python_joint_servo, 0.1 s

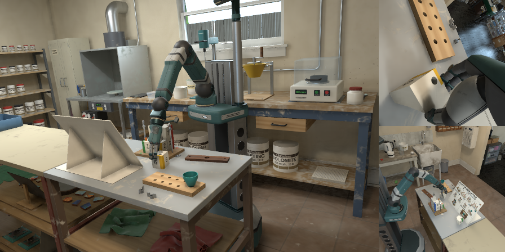R joints -27 38 100 10 -21, 589 270 880, 4 -22 -97, 72 68 -12, 36, tips 16 22 124, 24 75 125, 7 70 125. Torso joints 612. Base. Camera 1182 1421 1346, -55 -79 -26, -81 59 -8
arm.servo_j([-0.469, 0.668, 1.742, 0.183, -0.365])
arm.gripper.move(0.036)
arm.move_thumb(0.016, 0.022, 0.124)
arm.move_index(0.024, 0.075, 0.125)
arm.move_middle(0.007, 0.070, 0.125)
torso.move(0.612)
base.move(0.000, 0.000, 0.000)

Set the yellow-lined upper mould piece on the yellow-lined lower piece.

arm.servo_j([-0.467, 0.626, 1.753, 0.213, -0.366])
arm.gripper.move(0.021)
arm.move_thumb(0.017, 0.045, 0.118)
arm.move_index(0.023, 0.061, 0.122)
arm.move_middle(0.006, 0.058, 0.121)
